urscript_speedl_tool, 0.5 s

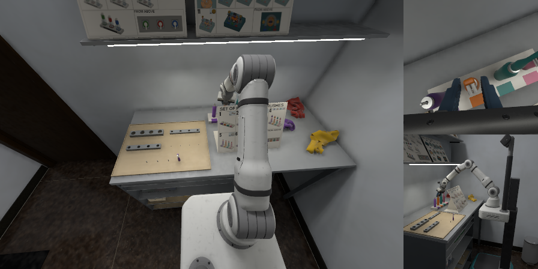R 172 598 779, 13 85 51, 97 0 -24, 32. Base. Camera 759, 0 77 63, 100 0 0

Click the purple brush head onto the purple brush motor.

speedl(in_tool([0.027, 0.000, -0.043, 0.00, 0.00, 0.00]), a=5)
rq_move(181)
set_base([0.000, 0.000, 0.000])
